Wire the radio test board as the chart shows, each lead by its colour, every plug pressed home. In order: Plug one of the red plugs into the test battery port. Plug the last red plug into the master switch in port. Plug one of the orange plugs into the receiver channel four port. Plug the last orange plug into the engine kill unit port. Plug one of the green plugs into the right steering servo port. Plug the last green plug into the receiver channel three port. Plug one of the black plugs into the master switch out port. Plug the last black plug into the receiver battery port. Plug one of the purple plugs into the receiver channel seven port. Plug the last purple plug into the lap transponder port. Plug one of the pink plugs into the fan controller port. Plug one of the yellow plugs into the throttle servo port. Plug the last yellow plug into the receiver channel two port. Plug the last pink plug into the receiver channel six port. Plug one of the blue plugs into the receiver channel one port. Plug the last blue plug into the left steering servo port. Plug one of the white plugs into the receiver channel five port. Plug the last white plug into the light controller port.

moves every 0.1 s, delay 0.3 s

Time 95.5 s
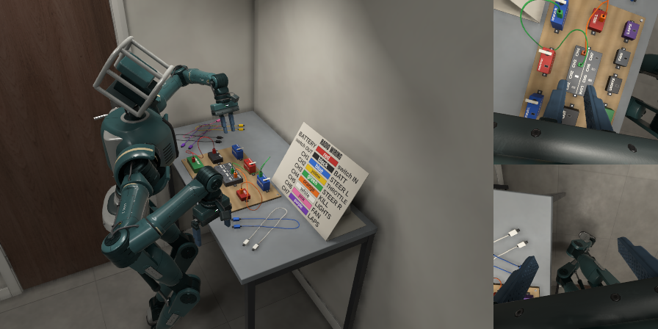C535 R478731481500600500433500426110e422705439 L478726632521593469416500446025e415692701

B505469550
B505472545
B504477538
B503483528
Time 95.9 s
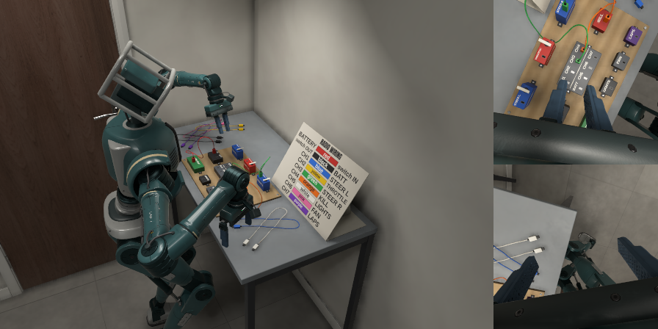C535 R497731482500600500446500416110e449705432 L473726632525593472426500433025e400692690

B501490516
hold
hold
hold
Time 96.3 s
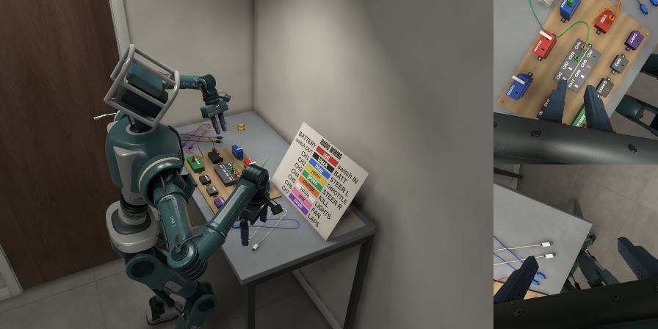C535 R507731484500600500453500412110e464705430 L470726631528593475432500427025e392692683

hold
hold
L498502506501501500493
L496504515503503500500
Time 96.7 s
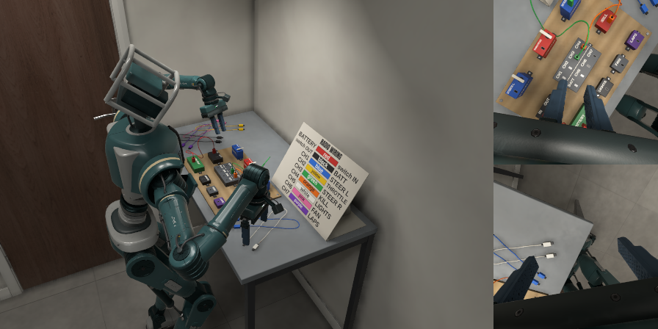C535 R507731484500600500453500412110e463705430 L470726631528593475432500427025e392692683

L493508529506507500500
L491512541509510499500
L489514549511513499500
L487515553512514500500
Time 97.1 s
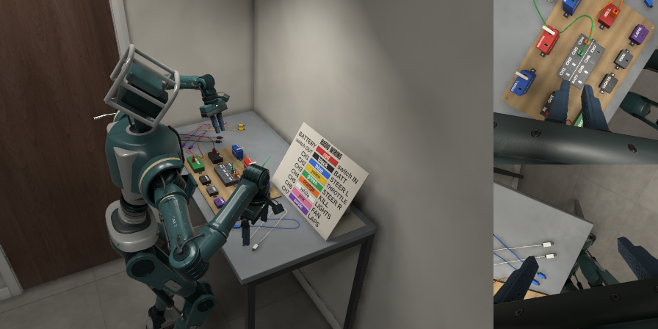C535 R507731484500600500453500412110e463705430 L468728638526594478428504431018e389693683

L487516554512515501500
L488516554512515501500
L487516555513515502500
L487515554513515502500
